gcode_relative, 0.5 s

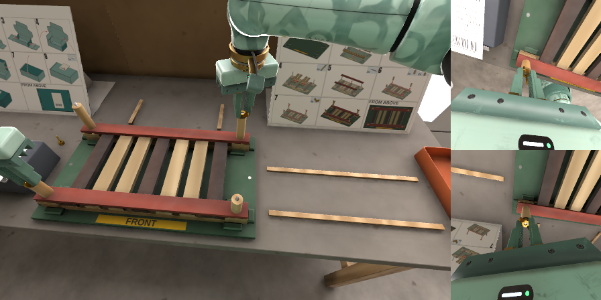R 546 -1 965, 2 1 -100, -38 92 0, 13. L 346 409 937, -1 1 -100, 10 -99 -1, 13. Base. Head 5 52. Camera 171 7 1294, 61 5 -79, 9 -100 0

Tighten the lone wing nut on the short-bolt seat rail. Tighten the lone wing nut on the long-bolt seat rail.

T1 G91 G1 X0.1 Y0.5 Z0.0 A0.2 B-0.1 C24.0 S46.7
T2 G91 G1 X0.3 Y0.3 Z0.1 A0.1 B-0.2 C23.8 S46.1
